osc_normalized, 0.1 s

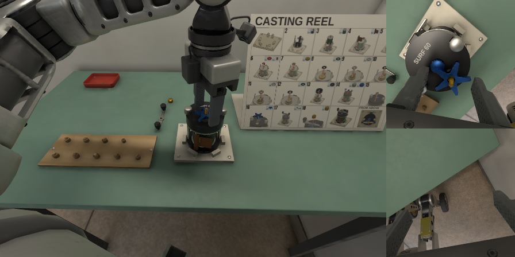R 400 -357 1075, 0 0 -100, 0 -100 0, 110. L 376 105 987, 0 0 -100, -71 -71 0, 58. Base. Head 22 45. Camera 115 30 1204, 65 26 -71, 37 -93 0

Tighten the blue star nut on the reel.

[0.000, 0.000, 0.000, 0.000, 0.000, 0.000, -1.00, 0.000, 0.000, 0.000, -0.005, 0.007, 0.337, -0.06, 0.000, 0.000, 0.000, 0.000, 0.000]
